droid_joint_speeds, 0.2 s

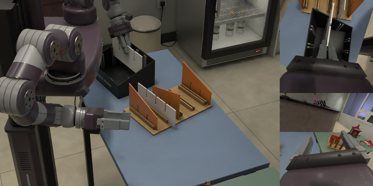R joints 104 66 31 133 -96 -77 105, 255 -298 296, 100 -1 -7, 2 -91 41, 94. L joints 75 60 12 111 54 34 -4, 220 392 147, 34 -48 -81, -81 -58 0, 8. Torso joints 881. Base. Camera 336 -1413 1187, -3 82 -58, 100 3 0

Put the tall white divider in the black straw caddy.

[0.00, 0.00, 0.00, 0.00, 0.00, 0.00, 0.00, 0.00, 0.00, 0.19, 0.06, -0.17, 0.09, -0.05, -0.12, 1.00, 0.000, 0.000, 0.000, 0.00]
